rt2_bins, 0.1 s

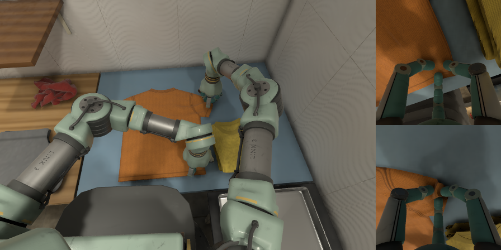R 644 -260 14, 0 0 -100, -69 -72 0, 14, tips 0 -18 143, 11 7 141, -12 7 141. L 345 -184 15, 0 0 -100, 5 -100 0, 19, tips 0 19 143, 14 -8 142, -15 -8 142. Base. Camera 93 -147 729, 52 -1 -86, -3 -100 0

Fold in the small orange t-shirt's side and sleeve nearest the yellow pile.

0 128 128 128 128 128 128 235 128 126 130 130 130 130 126 130 130 128 128 128 128 128 128 203 128 137 130 137 122 131 119 123 131 128 128 128
